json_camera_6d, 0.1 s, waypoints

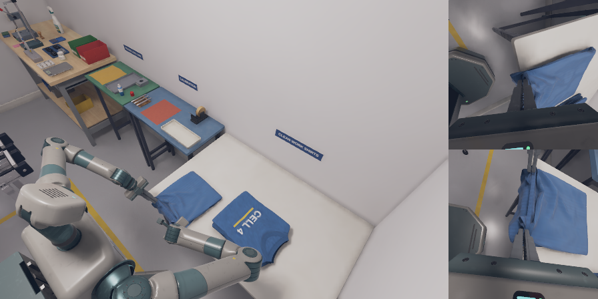R -249 410 1306, -12 17 98, 67 -71 21, 4. L -406 295 1409, 52 60 61, 65 -74 17, 3. Base. Camera 1276, 0 -67 -74
{"right": {"position": [-0.249, 0.410, 1.306], "rotation": [-0.735, -0.678, 0.027, 0.667, -0.715, 0.209], "gripper": 0.004}, "left": {"position": [-0.406, 0.295, 1.409], "rotation": [-0.551, -0.313, 0.774, 0.655, -0.737, 0.167], "gripper": 0.003}, "base": [0.000, 0.000, 0.000]}

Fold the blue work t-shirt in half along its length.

{"right": {"position": [-0.249, 0.410, 1.306], "rotation": [-0.736, -0.677, 0.027, 0.667, -0.716, 0.206], "gripper": 0.018}, "left": {"position": [-0.405, 0.295, 1.408], "rotation": [-0.551, -0.314, 0.773, 0.655, -0.737, 0.168], "gripper": 0.018}, "base": [0.000, 0.000, 0.000]}
